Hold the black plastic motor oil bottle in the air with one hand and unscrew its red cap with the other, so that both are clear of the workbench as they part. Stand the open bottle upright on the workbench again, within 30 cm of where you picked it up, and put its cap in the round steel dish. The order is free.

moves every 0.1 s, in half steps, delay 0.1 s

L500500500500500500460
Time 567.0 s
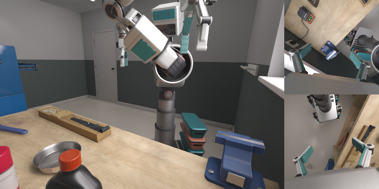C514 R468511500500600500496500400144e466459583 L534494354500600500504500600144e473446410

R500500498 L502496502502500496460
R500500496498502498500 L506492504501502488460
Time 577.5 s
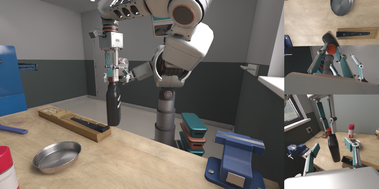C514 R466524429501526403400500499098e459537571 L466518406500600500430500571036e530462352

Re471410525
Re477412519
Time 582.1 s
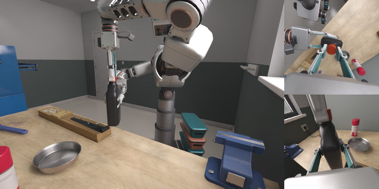C514 R466545406502526403400501498053e460532553 L467518406501600501522501402037e529465351

L496494498496358502500
L496494498496358502500
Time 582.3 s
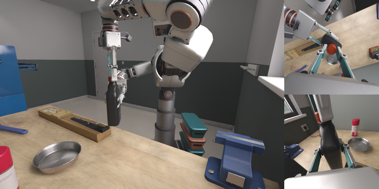C514 R466545406502526403400501498053e460532553 L467518406501600501550501413037e529466351

L498494498496358500500
L498494498496358500500e496502498
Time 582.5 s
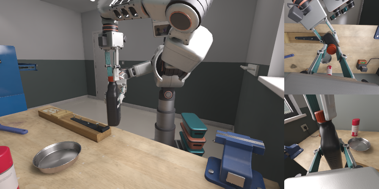C514 R466545406502526404400501498053e460532553 L466518406501600501586500448037e529466351

L498496498496358500500
L498496498498358500500
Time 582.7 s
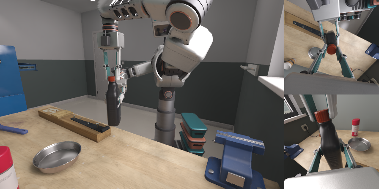C514 R466545406502526404400501498053e460532553 L466517407500600501597500476037e529466351

L498494498498358500500
L500494498498360500500
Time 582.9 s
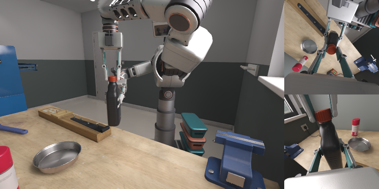C514 R466545406502526404400501498053e460532553 L466518406500600501599500516037e528467350

L500494498498368500500
L500492498498394500500e496500500
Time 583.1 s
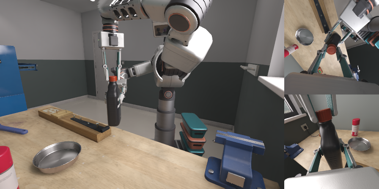C514 R466545406502527404400501498053e460532553 L466517406500600501579500561037e528467350

L500490498498424498500e496500500
L500490500500456498500e496500500
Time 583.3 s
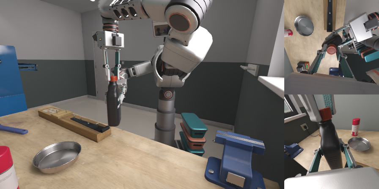C514 R466545406502527404400500498053e460532553 L466517406499600500562500578037e528467350

L500492500e500498500
L500494500e502494502
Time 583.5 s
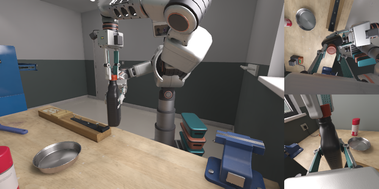C514 R466545406502527404400500498053e460532553 L466516406500600500547500588037e528467350

hold
hold
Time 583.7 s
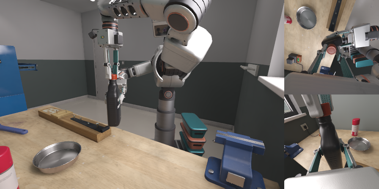C514 R466545406502527404400500498053e460532553 L466515406500600500546500589037e528466351

hold
hold
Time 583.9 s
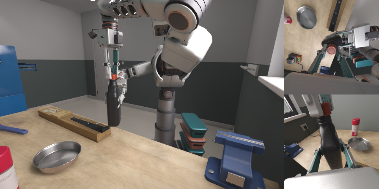C514 R466545406502527404400500498053e460532553 L466515406500600500546500589037e528466351

hold
R500494502
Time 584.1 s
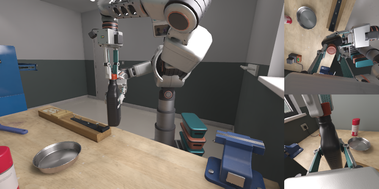C514 R466545406502527404400500498053e460532553 L466515406500600500546500589037e528466351

hold
R500494502
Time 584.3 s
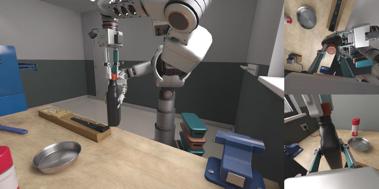C514 R466545406502527404400500498053e460532553 L466515406500600500546500589037e528466351

hold
hold
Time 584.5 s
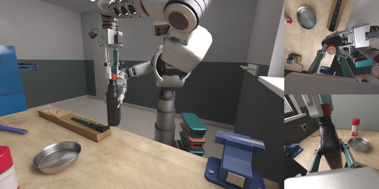C514 R466545406502527404400500498053e460532553 L466515406500600500546500589037e528466351

L502488500
R500496502 L502476500
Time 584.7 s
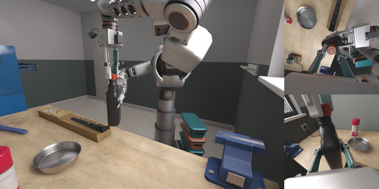C514 R466545406502527404400500498053e460532553 L466515406500600500546500589037e528466351

L500466500
L498464500
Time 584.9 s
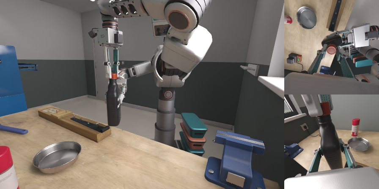C514 R466545406502527404400500498053e460532553 L466513406500600500546500589037e528464352

L492474494
L483486487
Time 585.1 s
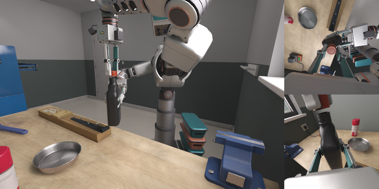C514 R466545407502526404400500498053e460532554 L466510406500600500546500589037e529462352

L471496473
L458500462
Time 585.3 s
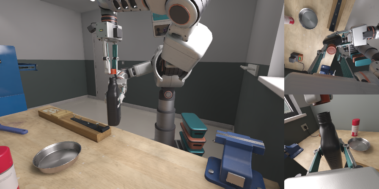C514 R466545407502526404400500498053e460532554 L465509405500600500546500589037e528462353

L446500452
L440500449
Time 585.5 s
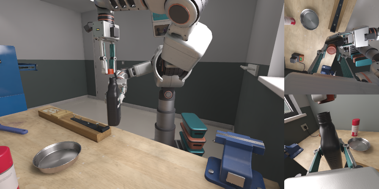C514 R466545406502526404400500498053e460532554 L461509402500600501546499589037e527461353

L438502447
L437506445
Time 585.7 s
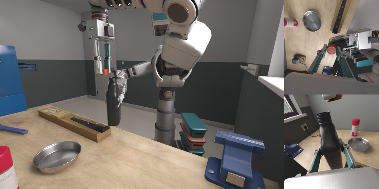C514 R466545407502526404400500498053e460532554 L457509398501600501546499589037e527461354

L437520445e472506501
L437540445498502502500
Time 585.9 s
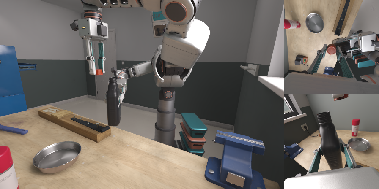C514 R466545406502526404400500498053e460532554 L451510393501600501546499589037e523460355

L435572445
L435600445
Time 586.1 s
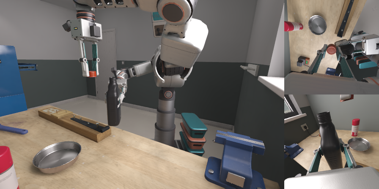C514 R466545407502526404400500498053e460532554 L447512389501600501546499589037e522461355

L437622445
L437634445
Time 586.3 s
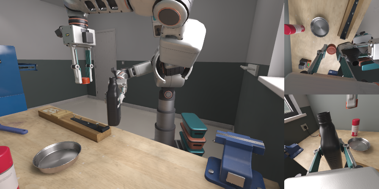C514 R466545406502526404400500498053e460532554 L441519385501600500547499588037e519463354

L437640445
L437640445e452554492
